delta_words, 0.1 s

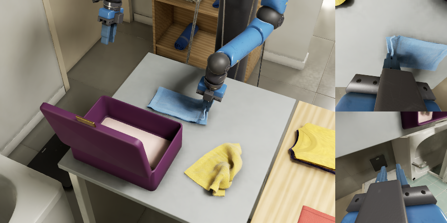R -231 1013 1298, -19 93 -33, -46 -38 -80, 28. L 143 1166 1090, -11 99 4, -92 -12 38, 4. Base. Camera 1225, 0 74 67, 100 0 0

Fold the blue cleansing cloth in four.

R right 0 L left 1 up 3 open 1 B500500500
